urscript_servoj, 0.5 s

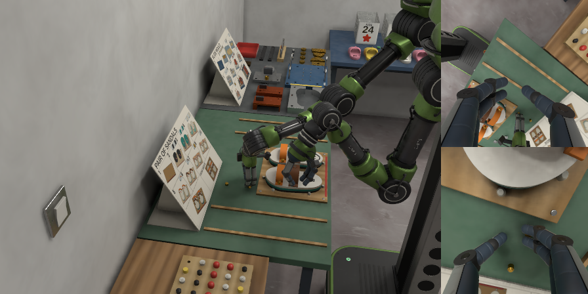R joints -34 45 34 -39 -88 -76, 629 65 22, 0 0 -100, -41 91 0, 23, tips 0 -21 145, 12 20 146, -12 20 147. L joints 8 3 139 -15 -104 -166, 437 301 230, 0 0 -100, 86 51 0, 23, tips 0 20 145, 12 -19 147, -12 -19 146. Torso joints 638. Base. Camera 452 1485 1139, 16 -81 -56, -98 -20 0
servoj([-0.5930, 0.7928, 0.6019, -0.6863, -1.5410, -1.3196]) # right
rq_move(208) # right
set_thumb([0.000, -0.021, 0.145]) # right
set_index([0.012, 0.020, 0.146]) # right
set_middle([-0.012, 0.020, 0.147]) # right
servoj([0.1424, 0.0482, 2.4340, -0.2565, -1.8093, -2.9007]) # left
rq_move(209) # left
set_thumb([0.000, 0.020, 0.145]) # left
set_index([0.012, -0.019, 0.147]) # left
set_middle([-0.012, -0.019, 0.146]) # left
set_torso([0.638])
set_base([0.000, 0.000, 0.0000])

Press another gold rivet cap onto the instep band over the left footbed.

servoj([-0.5781, 0.7851, 0.6093, -0.6901, -1.5319, -1.3315]) # right
rq_move(206) # right
set_index([0.012, 0.020, 0.147]) # right
set_thumb([0.000, 0.021, 0.145]) # left
set_base([0.000, 0.000, -0.0001])
